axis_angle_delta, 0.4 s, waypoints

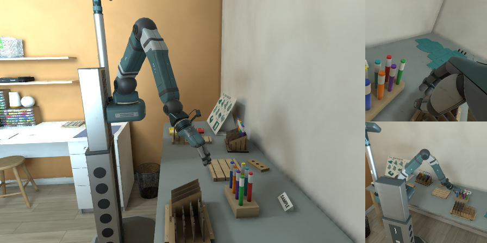R 343 -505 182, 37 -5 -93, 4 -100 7, 17, tips 15 31 124, 21 63 126, 4 63 125. Base. Camera 110 -1238 534, 19 95 -26, 98 -21 -2

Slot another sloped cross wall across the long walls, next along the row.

position: 7.8 13.4 -0.1; rotation: 0.06 0.05 1.00 14.8; gripper: 1.7; thumb: 0.0 0.0 0.0; index: 0.0 0.0 0.0; middle: 0.0 0.0 0.0
base: 0.0 0.0 0.0
